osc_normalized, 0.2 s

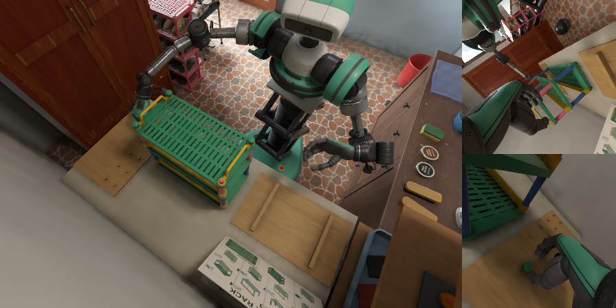R 644 -420 884, 1 0 -100, 91 42 1, 38, tips 15 21 124, 24 73 125, 7 73 125, -10 40 66, -21 39 59. L 418 299 1114, 91 -35 -22, 40 88 27, 34, tips 15 -22 124, 21 -71 125, 4 -71 125, -13 -72 121, -27 -74 109. Base. Camera 853 318 1820, -34 -31 -89, -68 73 1

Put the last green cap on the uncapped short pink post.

[-0.003, 0.003, -0.012, 0.000, 0.000, 0.000, 0.22, 0.000, 0.000, 0.000, 0.000, 0.000, 0.000, 0.000, 0.000, 0.000, 0.000, 0.000, 0.000, 0.000, 0.000, 0.000, 0.000, 0.000, 0.000, 0.000, 0.000, 0.000, 0.30, 0.000, 0.000, 0.000, 0.000, 0.000, 0.000, 0.000, 0.000, 0.000, 0.000, 0.000, 0.000, 0.000, 0.000, 0.000, 0.000, 0.000, 0.000]
